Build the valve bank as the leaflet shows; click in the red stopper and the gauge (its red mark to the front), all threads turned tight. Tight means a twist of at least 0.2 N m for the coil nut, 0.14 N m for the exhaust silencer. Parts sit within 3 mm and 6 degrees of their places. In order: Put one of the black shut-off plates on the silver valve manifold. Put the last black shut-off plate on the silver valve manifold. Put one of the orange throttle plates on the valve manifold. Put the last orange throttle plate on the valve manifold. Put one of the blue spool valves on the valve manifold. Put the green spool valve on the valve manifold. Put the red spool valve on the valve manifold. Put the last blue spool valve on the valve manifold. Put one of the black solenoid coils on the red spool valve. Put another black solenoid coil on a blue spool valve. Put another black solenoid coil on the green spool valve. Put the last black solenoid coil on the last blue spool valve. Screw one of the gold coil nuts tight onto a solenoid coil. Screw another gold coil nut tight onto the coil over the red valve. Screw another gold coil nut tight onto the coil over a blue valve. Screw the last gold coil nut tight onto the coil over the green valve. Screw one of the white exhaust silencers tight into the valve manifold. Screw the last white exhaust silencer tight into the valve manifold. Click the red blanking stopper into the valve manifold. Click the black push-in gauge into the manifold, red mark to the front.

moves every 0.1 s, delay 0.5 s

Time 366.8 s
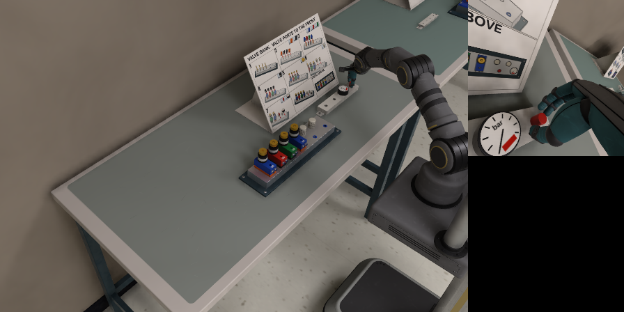C546 R616788630500600500511500599027t513520604i520559605m506559606e632707535

Rt500504500i500496500m500495500
Ri500496500m500496500
Rt500503500i500496500m500496500
Rt500503500i500496500m500495500
R500498500t500503500i500496500m500495500
R500490500t500499500i500496500m500501500
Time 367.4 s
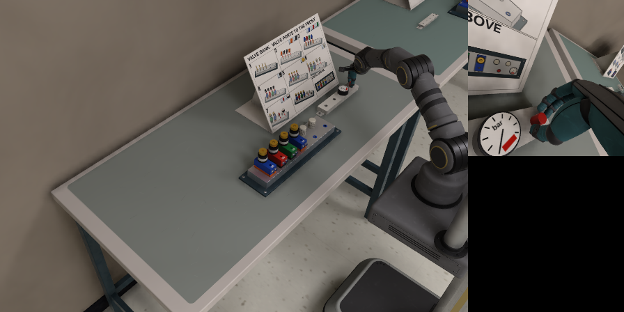C546 R616788630500600500512500599018t513524604i520555605m506553605e632707534

R499479497i500495500
R494469486500501500500t500502500i499500500m499498499
R488463472500503500500t501509498i499499499m499494499
R479464452500506500500t501511497i499498498m499494498e487456461
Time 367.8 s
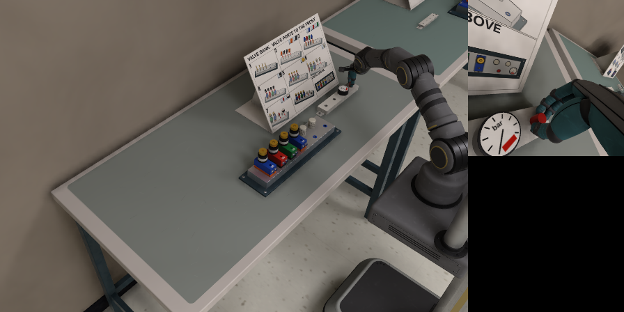C546 R616788630500600500512500599012t513526604i520551605m506549606e632707534

R472468437500508500500t501511497i500496499m500494498
R466475427500509500500t500511496i499495498m500494497
R462481423500508500500t500512496i499494498m500493497
R460487422500507499500t500513496i499494498
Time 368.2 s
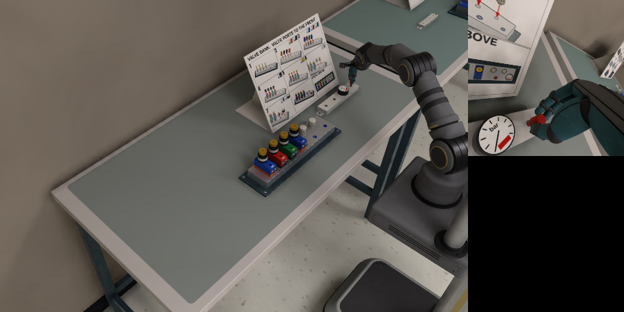C546 R614780626500600500513500599011t513526605i520549605m505549605e631701530

R457492422t501514496m499492496
R455497423
R453501424499499500500
R452505425500495500500
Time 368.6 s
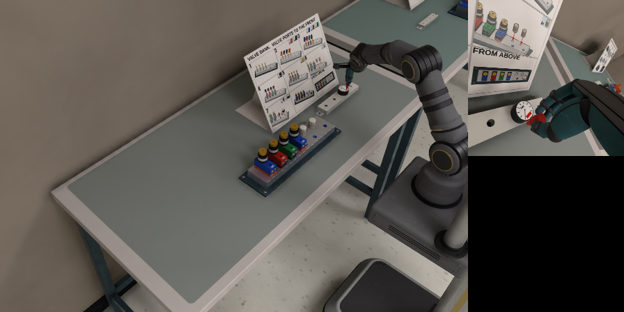C546 R604771604499600501521499598009t513527604i520549605m505548605e625687513

R451509427500492500500
R455514433500491499500
R460519442500491499500
R472523459499493499500
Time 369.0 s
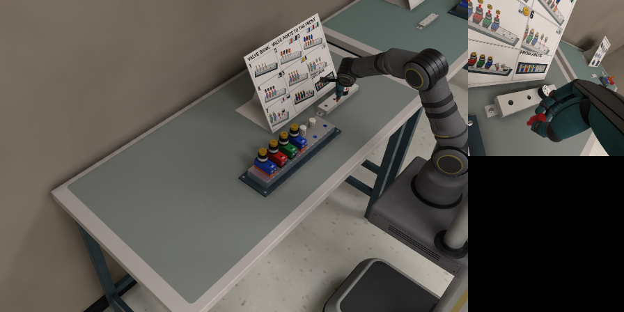C546 R589769579500600501525499597008t513528604i520549605m504548605e622680497

R483523475499495500500
R493517489
hold
hold
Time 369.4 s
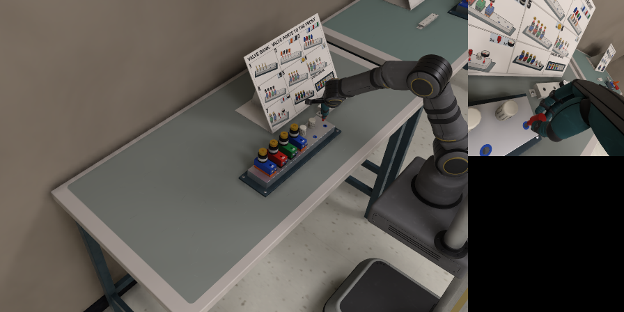C546 R574773556500600502516498599008t513528604i520549605m504548605e620679488

hold
Rt500513495i498493497
hold
hold
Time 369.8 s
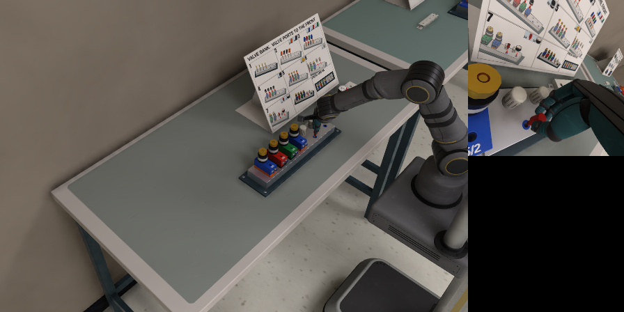C546 R570779550500600501511499599008t513528604i520549605m504548605e617681486

Rt499509498i499496499m501494498
R501500502
Re502499504
Rt500510497m500494497
hold
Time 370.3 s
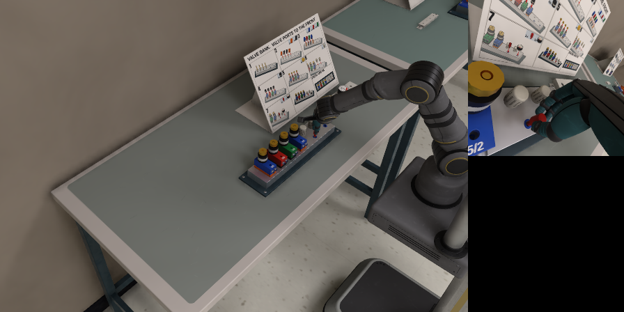C546 R570779550500600501511499599008t513528604i519548605m504548605e617681486

hold
Rt501511497m499493497
Rt501511496
R500500501499500498500t501512496
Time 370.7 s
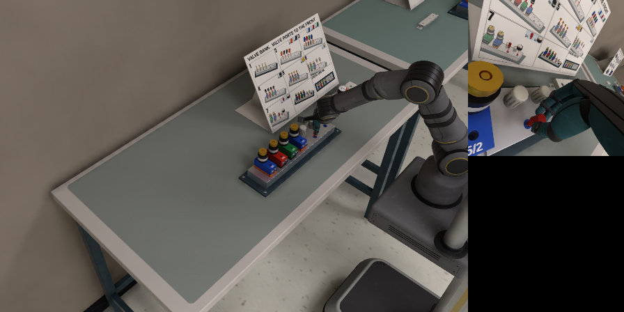C546 R570779550500600501511499599009t512527605i519548605m506549606e617681487

R499500502497500495500m500493496
R499502503497500494500m500492496
R499504502t501512496
R500506501i499495498
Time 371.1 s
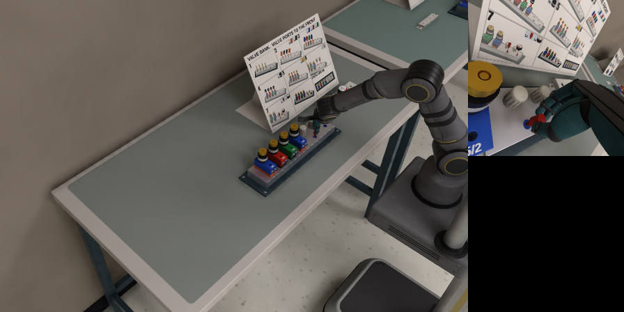C546 R570779550500600501511499599009t512527605i519548605m506548606e617681487

R501507500499500499500t501513496
R501507501
hold
R500503501t501514495m499491496
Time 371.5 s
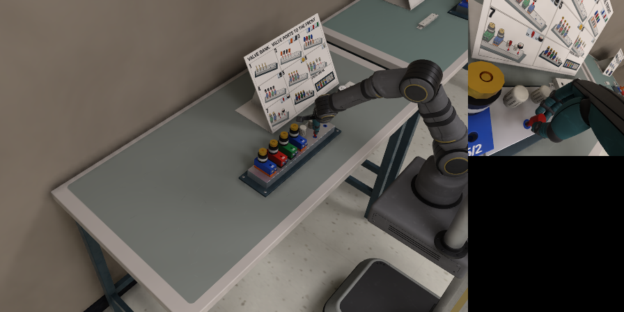C546 R570779550505600499511501599009t512527604i519549605m506548605e616682489

hold
hold
hold
R501502501
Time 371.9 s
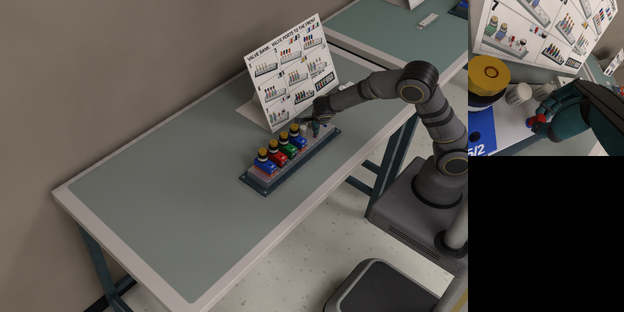C546 R570782550506600498511501599009t512527604i519548605m506548605e614683489

R501505501t502521493i499491497m498488494
R501509501t503524490i498489496m498486493
R500510501t503526489m499486492
R501511501
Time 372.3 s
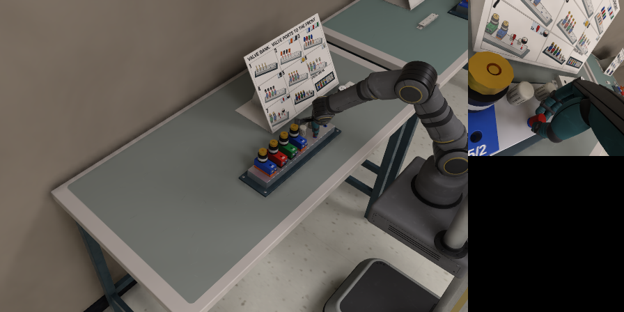C546 R570782550506600498511501599009t512527604i519549605m506548605e614683489

R501512501i498489495m503489494
R502512501
R501510502
R497504501
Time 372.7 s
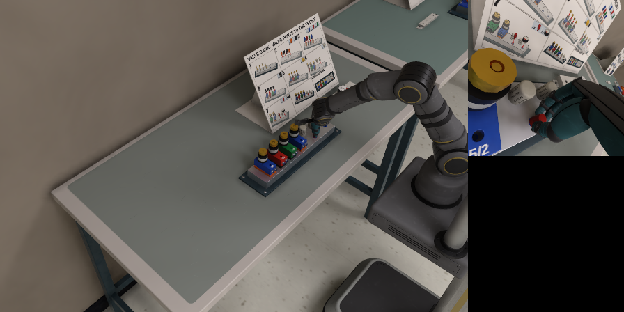C546 R570783550506600498511501599006t512528604i519548605m502546604e613684489

R496497500t501527488m497491495
R497496500
hold
hold
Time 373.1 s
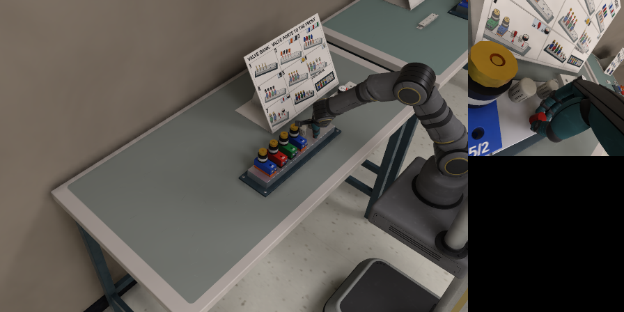C546 R571784550506600498512501599008t515526604i519548605m507545603e613685489

Rt502526489i498487495m499489494
hold
hold
R499497502t501513496i499493498m500494498
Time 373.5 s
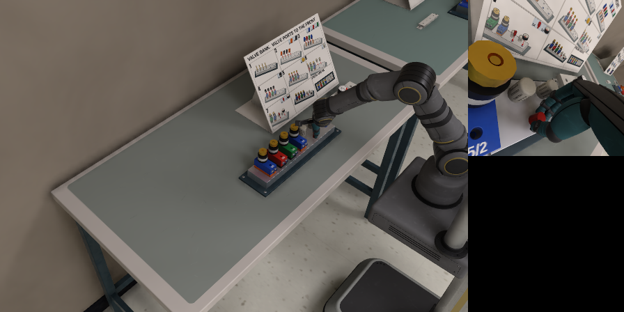C546 R570784550507600498512501599007t514527604i519549605m505545604e613684489

Rt501500500i500499500m501500500
Rt500499500i500501500m501501500
Rt500499499i500502499m500502499
Rt500499499i500503499m500502499
Rt500499500i500503500m500503500
Rt500496500i500505501m500509501
Ri501504500m500510500
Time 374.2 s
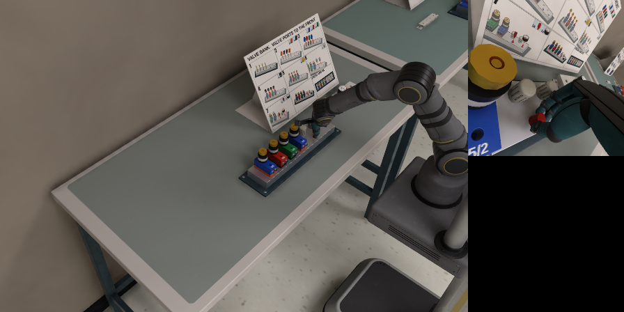C546 R570783550506600498512501599011t513525605i519550606m505546605e613684489

R500494500t500495500i501506500m500509500
R501486500t500491500i501510500m500511500
R503475506500498500500t500487500i500514500m500514500
R507468516500496501500t500488500i500513500m500513500
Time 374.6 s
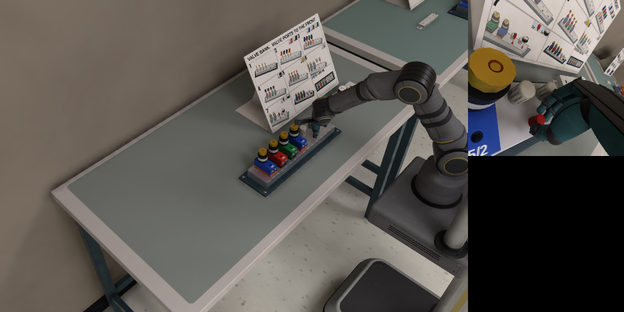C546 R570783551506600498511501599017t513523604i519554605m505550605e613684489

R512465533500493501500m500508500
R518469550499489501500
R523475564499485501500
R525483573500481502500
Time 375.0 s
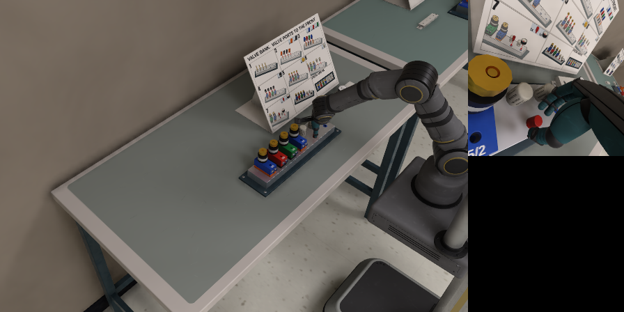C546 R570779551506600498511501599038t513514604i520564605m505564605e616682489

R527490577500479503500
R528496577500477503500
R531502577500475502500
R535507575501473502500
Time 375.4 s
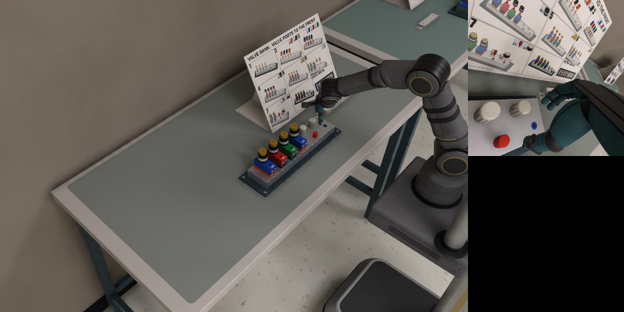C546 R575769564505600498500502600053t513506604i520572605m505572605e622679493

R539511571501472503500
R544515566501471504500
R544518558501473504500
R540522548501477503500
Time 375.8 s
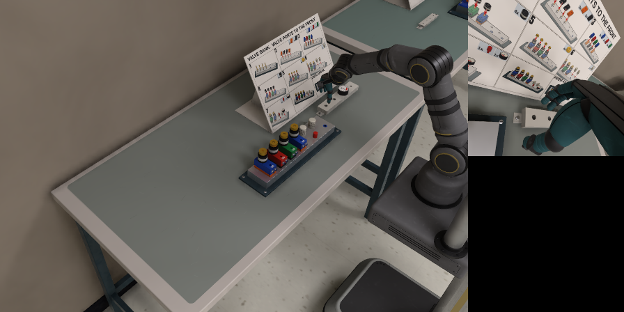C546 R583767589504600498475503597054t513506604i520572605m505572605e628682507

R531524534501483503500
R520524521500489502500
R511520510500494501500
R504512504
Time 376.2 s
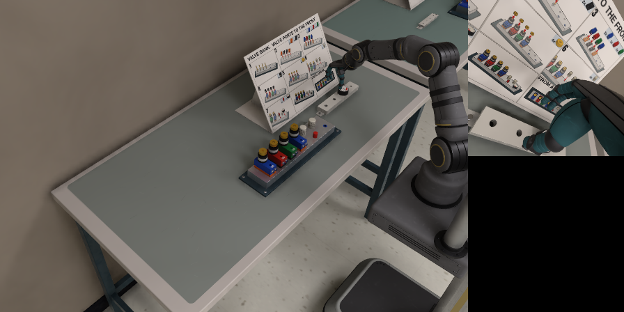C546 R596772611502600499446502584054t513506604i520572605m505572605e644692527

hold
hold
hold
hold
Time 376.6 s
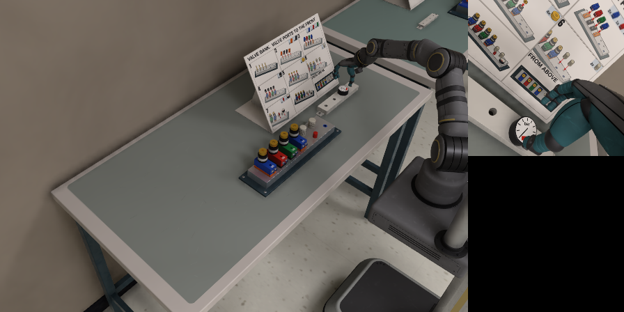C546 R605779620500600500433500574054t513506604i520572605m505572605e654704536

hold
R499500499
hold
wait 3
R501507498
